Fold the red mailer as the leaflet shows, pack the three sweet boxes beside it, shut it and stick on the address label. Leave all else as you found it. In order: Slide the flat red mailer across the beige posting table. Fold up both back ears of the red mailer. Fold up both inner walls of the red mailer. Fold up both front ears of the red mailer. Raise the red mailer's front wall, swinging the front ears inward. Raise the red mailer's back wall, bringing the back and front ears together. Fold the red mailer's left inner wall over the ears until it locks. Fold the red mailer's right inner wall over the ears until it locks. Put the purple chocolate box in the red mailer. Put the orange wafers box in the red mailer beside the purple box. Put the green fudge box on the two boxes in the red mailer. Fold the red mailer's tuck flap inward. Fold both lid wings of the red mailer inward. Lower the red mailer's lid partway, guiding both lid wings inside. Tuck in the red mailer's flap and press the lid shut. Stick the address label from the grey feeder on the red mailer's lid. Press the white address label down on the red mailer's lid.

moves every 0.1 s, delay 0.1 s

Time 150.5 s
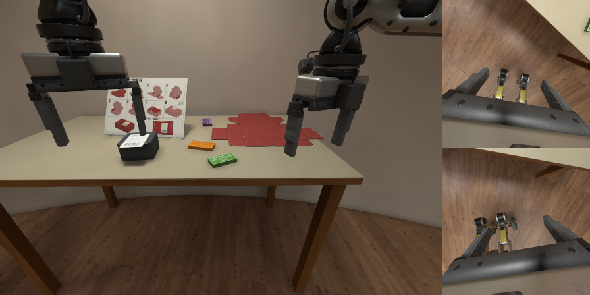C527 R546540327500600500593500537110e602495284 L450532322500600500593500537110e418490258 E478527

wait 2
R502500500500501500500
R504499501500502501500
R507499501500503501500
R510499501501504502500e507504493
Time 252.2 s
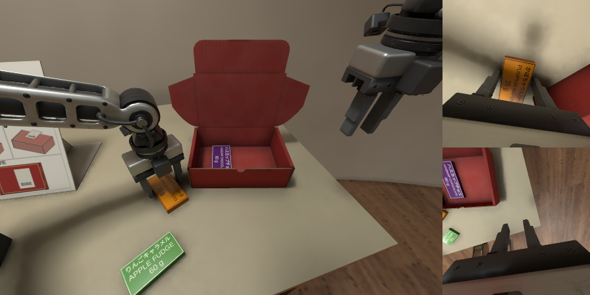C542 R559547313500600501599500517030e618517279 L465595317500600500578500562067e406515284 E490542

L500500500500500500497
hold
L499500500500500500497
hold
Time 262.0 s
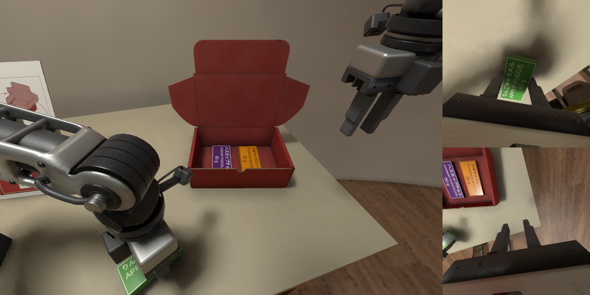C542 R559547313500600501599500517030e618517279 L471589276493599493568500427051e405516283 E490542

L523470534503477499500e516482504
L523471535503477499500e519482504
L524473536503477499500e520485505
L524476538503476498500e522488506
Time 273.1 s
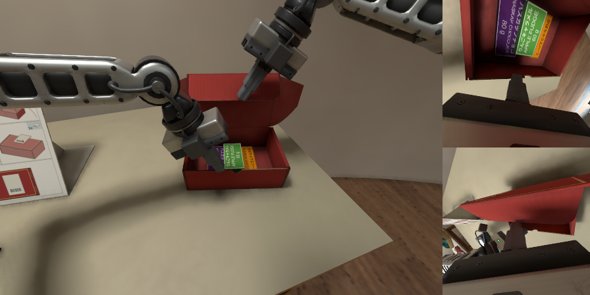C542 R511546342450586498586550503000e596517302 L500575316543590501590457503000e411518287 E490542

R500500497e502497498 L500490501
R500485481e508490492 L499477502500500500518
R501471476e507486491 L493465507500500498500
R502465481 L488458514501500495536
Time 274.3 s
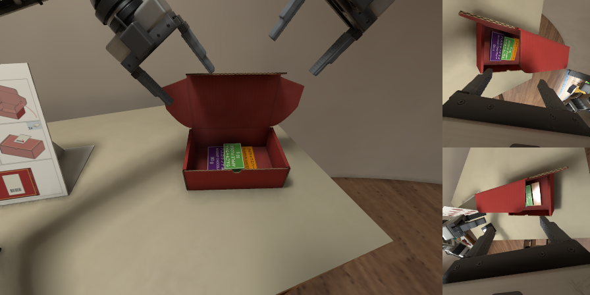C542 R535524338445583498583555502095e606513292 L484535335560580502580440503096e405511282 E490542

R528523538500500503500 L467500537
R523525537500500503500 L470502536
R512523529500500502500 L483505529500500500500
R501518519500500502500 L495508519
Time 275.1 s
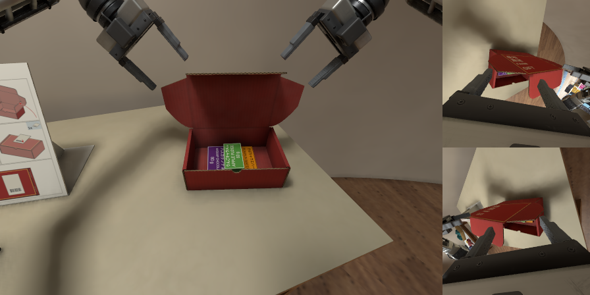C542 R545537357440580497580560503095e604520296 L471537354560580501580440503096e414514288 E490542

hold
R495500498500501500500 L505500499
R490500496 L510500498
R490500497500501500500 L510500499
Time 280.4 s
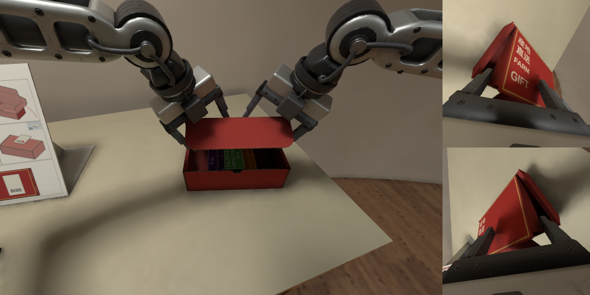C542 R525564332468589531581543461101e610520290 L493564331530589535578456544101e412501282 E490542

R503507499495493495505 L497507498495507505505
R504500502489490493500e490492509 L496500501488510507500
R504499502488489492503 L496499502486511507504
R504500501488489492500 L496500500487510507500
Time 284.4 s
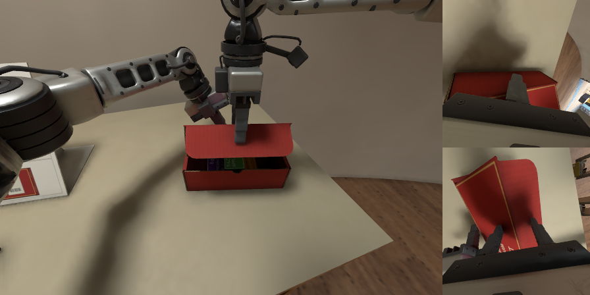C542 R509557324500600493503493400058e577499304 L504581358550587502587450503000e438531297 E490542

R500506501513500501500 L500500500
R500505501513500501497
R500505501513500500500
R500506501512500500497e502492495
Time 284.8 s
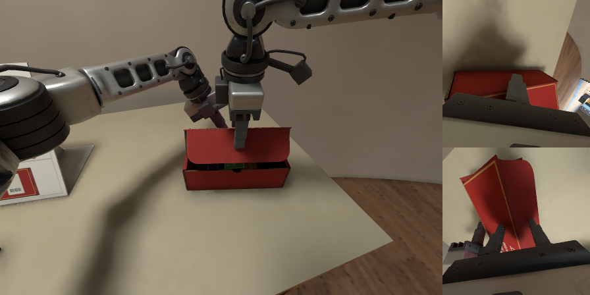C542 R509559324500599512503512401052e579497302 L504580358550587502587450503000e437530297 E490542

R500506501512499500500e501492495
R500505501512499500496
R500505501511500500500
R500504501510500501497
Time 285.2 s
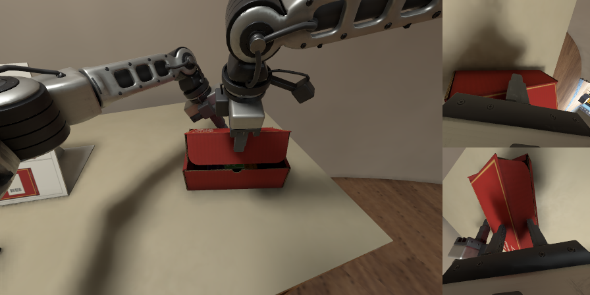C542 R509561325499596529504529405045e580494300 L504581358550587502587450503000e437530297 E490542

R500504502510500501500
R500505502510500500500
R501509500512500500500
R501513497513500500500
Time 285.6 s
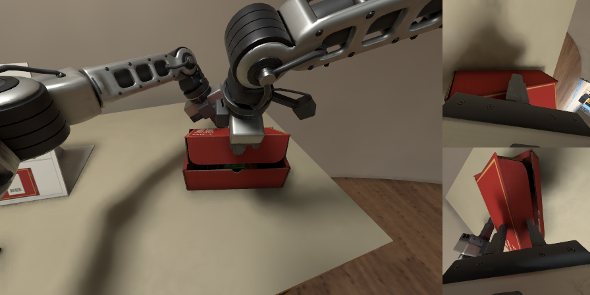C542 R509564325498589546503546411042e578492300 L504581358550587502587450503000e437530297 E490542

R501517495513500500500
R500518494510500500504e485499505
R500512495498500500500e494501502
R500506496487500499500
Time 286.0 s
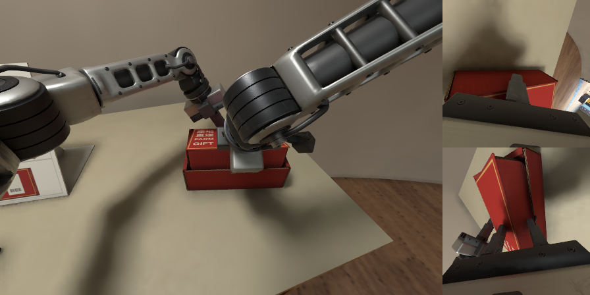C542 R509570322498582557503557418047e574492301 L504581358550587502587450503000e437530297 E490542

R500502496482500499500
R500503496480500499500
R500504496481500500500
R500505497482500500500
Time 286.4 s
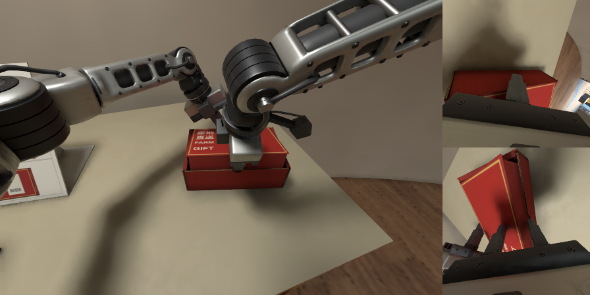C542 R509571321499595532503532405047e578495302 L504581358550587502587450503000e437530297 E490542

R500505497483500500500
R500505497483500500500
R500507497483500499500
R500509498484500499500
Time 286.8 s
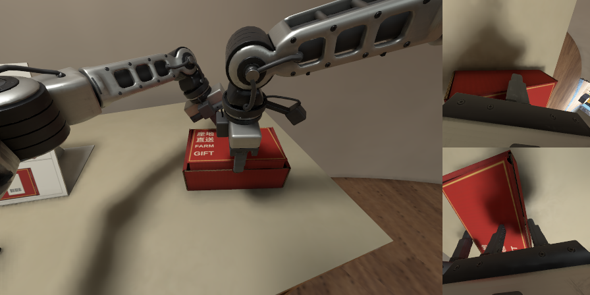C542 R509573320500599511503511401047e579499304 L504581358550587502587450503000e437530297 E490542

R500509499488500500500
R500508499492500500500
hold
hold
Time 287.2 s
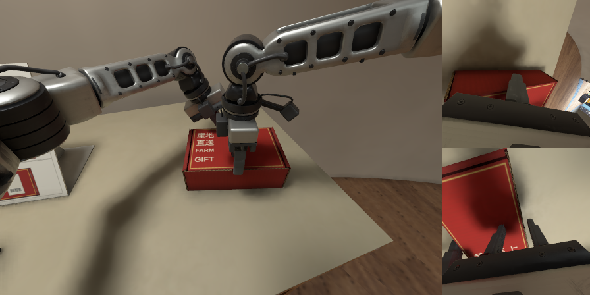C542 R509576320501600496503496400047e578504307 L504581358550587502587450503000e437530297 E490542

hold
R500482500e501490495 L492487506
R502465500499498500500e504484491 L483474510
R512466498500487501500 L472470496500499503500
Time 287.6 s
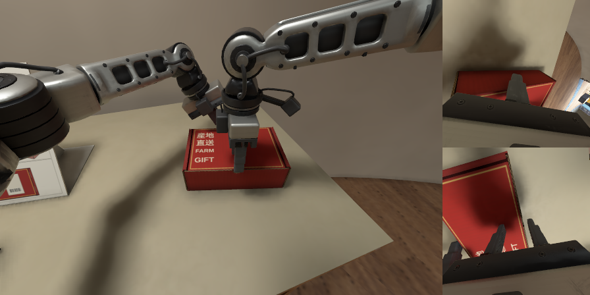C542 R509571319501600496503496400046e578503306 L502577360550587502587450503000e437530297 E490542

R525481496500475501500 L464477478500498506500
R531488496500469500500 L459481468499498508500
R531488497500468500500 L459482466499498508500e454475480
R531488497501468501500 L459485465499498508500e458477478
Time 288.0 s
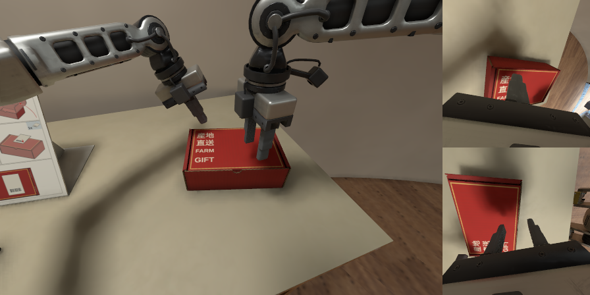C542 R520562318501600496539496408046e587502301 L487567351542591503591458506000e423521293 E490542

R532488496501468501500 L458488463498498508500e460481475
R532489496500468500500 L458489463498499508500
R531489496500468500500 L458489463498499508500
R531489496500468500500e524508482 L458490463499498508500
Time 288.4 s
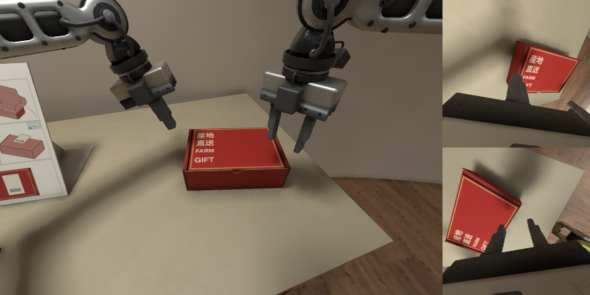C542 R533557317501600497576497435046e599505295 L469562335531595503595469508000e405513282 E490542

R531488496501468500500e523508481 L458490463499498508500
R531488496501468500500e522510481 L458490463498498508500
R531489496500467501500e520512481 L458490463498498508500
R531489497500467501500e519512480 L458490463498498508500
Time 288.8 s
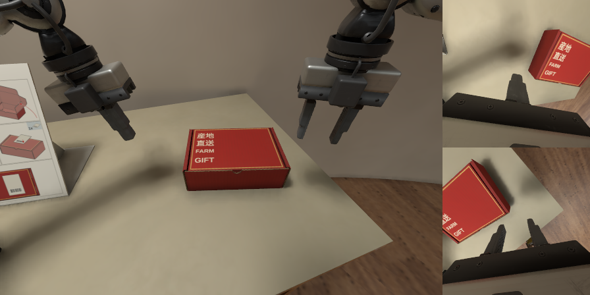C542 R547553315501600499597499477046e610510287 L451557320520598502597479512000e392509269 E490542

R529489497500470500500 L458489463499498509500
R524491497500479500500 L458489463499498509500
R518494498500488500500 L458489463498498508500
R509496499 L458489463498498508500e483506462
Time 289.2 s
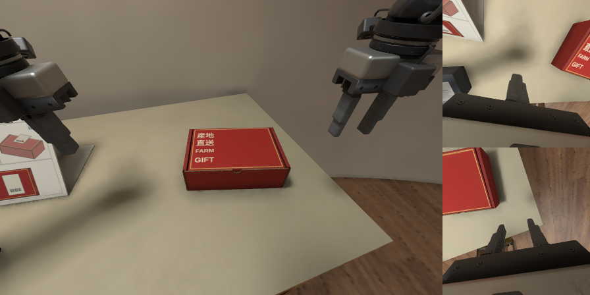C542 R558548314500600500599500514046e617514279 L434552304509600502599491515000e382509253 E490542

L460490465499498508500e486507463
R500500500 L467492471499499505500e489509469
L476494479
L487496489
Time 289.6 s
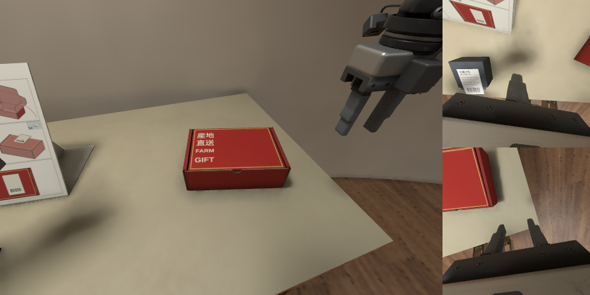C542 R560547313500600500599500517046e618515278 L419548291500600501599499517000e375513238 E490542

L496499496
hold
hold
hold
hold
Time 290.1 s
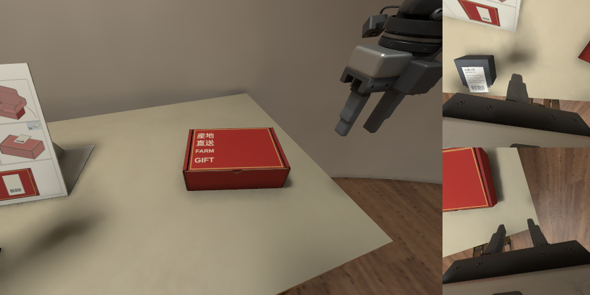C542 R560548313500600500599500517046e618515278 L417548289500600500599500517000e374514234 E490542

B497500503
B490500512
B478500525
L499499498 B466499538
R499499499 B456498549
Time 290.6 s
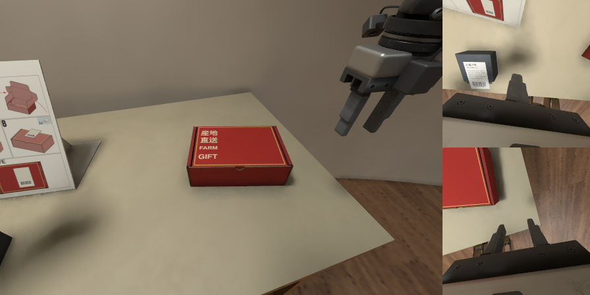C542 R560548313500600499599500517046e617515277 L417548289500600500599500517000e374514230 E490542

B448497559
L500500499 B441496567
R500500499 B436496572
R500500499 B433496575
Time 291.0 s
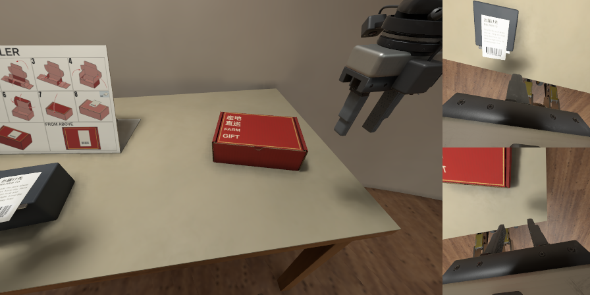C542 R559548314500600499599500517046e618515278 L416548289500600500599500517000e374514234 E490542

B433495576
R500500500500499500500 B435495575
B439495571
B444496564
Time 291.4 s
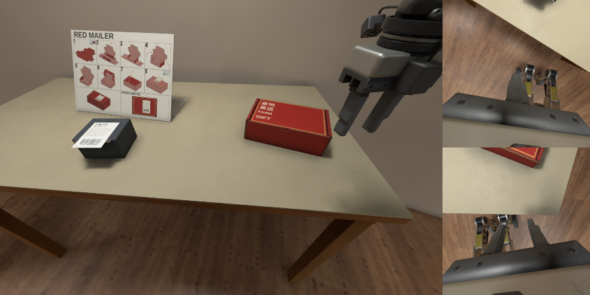C542 R559548314500600499598500517046e617515278 L416548289500600500599500517000e374515228 E490542

B451497555
B461499545
B471499534
R501501501 B482500521
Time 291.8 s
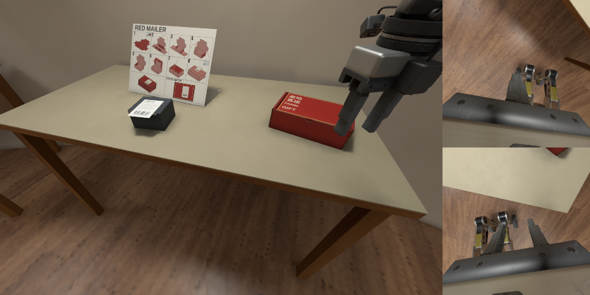C542 R559548314500600500598500517046e617515278 L416548289500600501599500517000e374515234 E490542

L501500502
R501500500500501500500
hold
R500500500
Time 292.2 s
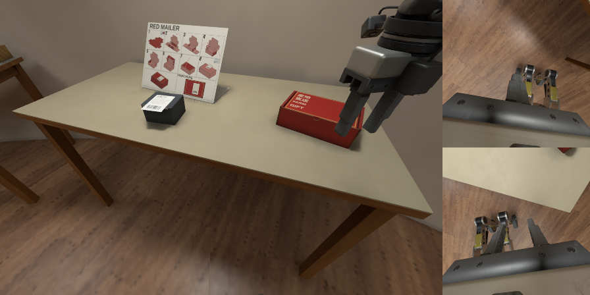C542 R559548313500600500599500517046e618515278 L417548289500600500599500517000e374514234 E490542

hold
hold
hold
L501501503501499499510
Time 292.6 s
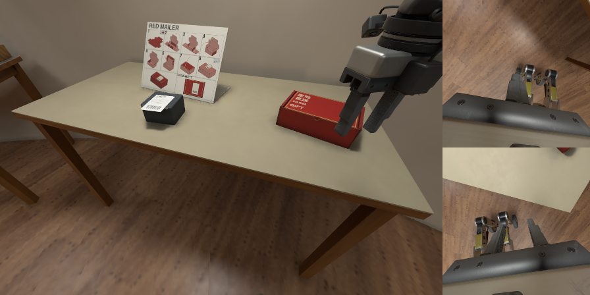C542 R559548313500600500599500517046e618515278 L417548289500600500599500517000e374514234 E490542

L507507522506492493507
L513514542512484487500
L516518552515481484505
L517517554516480484514
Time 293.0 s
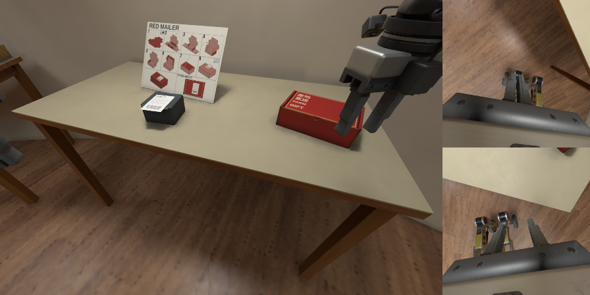C542 R559548313500600500599500517046e618515278 L420552301511599512594485531004e374516236 E490542

L516516554516480484500e501505509
L516516554516480483507e501505509
L515516554517480483500
L514516554517480483503
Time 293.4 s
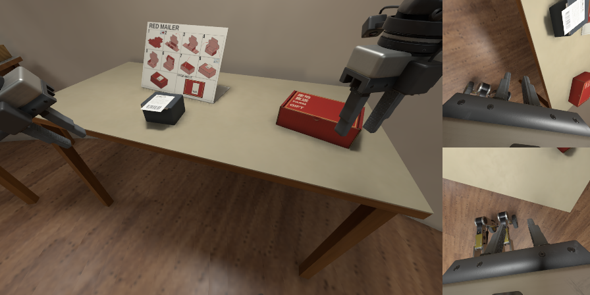C542 R559548313500600500599500517046e618515278 L427559323526588539575456549025e374518240 E490542

L514515554517480484500
L513514554516480484500
L513514554516480483500
L512514553517480483500
